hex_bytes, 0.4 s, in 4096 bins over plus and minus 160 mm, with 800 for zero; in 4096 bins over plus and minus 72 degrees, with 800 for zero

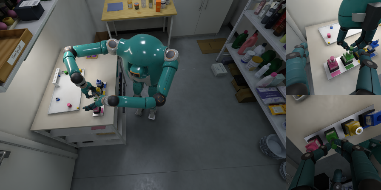R -441 879 554, 5 99 9, 30 -10 95, 5, tips 0 -13 146, 12 9 147, -12 10 147. L -417 833 472, -83 47 29, 37 7 93, 126, tips 0 75 146, 12 -74 147, -12 -74 147. Base. Camera 1874, -4 85 52, 100 5 0

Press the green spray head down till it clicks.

7ED804841800800800FFF800800800800800800800800800800800800800800800000800800800800800800800800800800800800
